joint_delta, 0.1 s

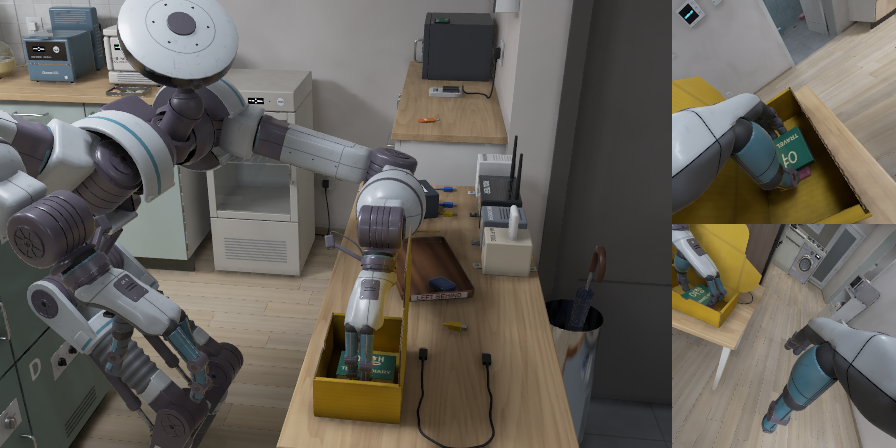R joints 74 135 -55 126 119 -30 -5, 430 -602 213, 0 0 -100, 100 0 0, 119, tips 21 -14 152, 30 130 154, 6 130 155. L joints 108 13 -79 98 74 -62 2, 638 -265 50, 0 0 -100, -17 99 0, 68, tips 22 -14 153, 30 -102 155, 6 -103 155. Torso joints 329. Base. Camera 931 -1297 820, -29 86 -42, 95 31 0

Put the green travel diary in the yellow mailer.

L496502494500494508500487t500501500i500499500m500499500 B500500500
